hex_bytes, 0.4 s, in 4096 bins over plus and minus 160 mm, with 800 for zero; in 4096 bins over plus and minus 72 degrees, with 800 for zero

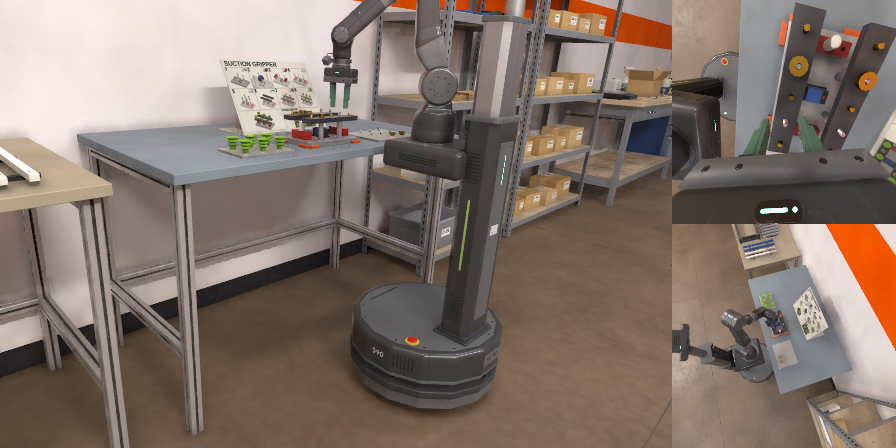R 19 165 1750, -1 100 -1, -87 0 50, 40. Base. Camera 1153, 1 33 94, 100 -5 0

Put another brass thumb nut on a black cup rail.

3AD6528558037FB558A23800800800
